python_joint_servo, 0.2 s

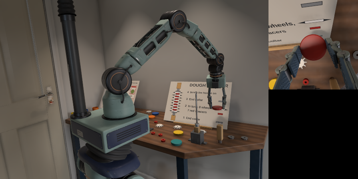R joints 22 46 11 82 -2 42 -33, 648 -132 156, 21 7 -98, 33 -94 1, 56. Torso joints 391. Base. Camera -416 -619 472, 65 74 -17, 74 -67 -8
arm.servo_j([0.389, 0.803, 0.197, 1.429, -0.035, 0.735, -0.583])
arm.gripper.move(0.056)
torso.move(0.391)
base.move(0.000, 0.000, 0.000)

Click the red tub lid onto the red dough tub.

arm.servo_j([0.314, 0.738, 0.190, 1.559, -0.035, 0.666, -0.504])
arm.gripper.move(0.048)
